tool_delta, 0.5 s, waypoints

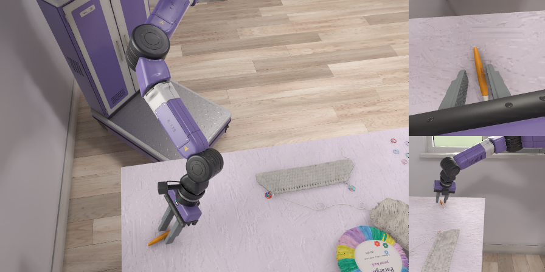R -107 856 244, -42 81 -41, -50 17 85, 34. Camera 881, 0 83 56, 100 0 0

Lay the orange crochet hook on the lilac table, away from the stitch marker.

R501500426500500500500
